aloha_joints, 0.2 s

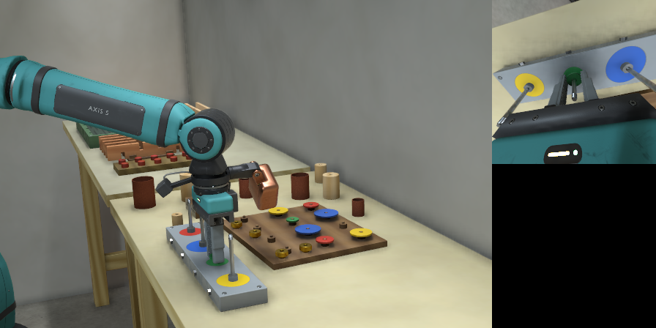R joints 25 -10 116 0 74 -33, 500 -200 46, 0 0 -100, -14 99 0, 26. Camera 338 -1430 517, 18 95 -24, 98 -19 -5
[0.429, -0.176, 2.016, 0.002, 1.300, -0.570, 0.24]

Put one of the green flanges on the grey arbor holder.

[0.429, -0.176, 2.018, 0.003, 1.298, -0.570, 0.37]
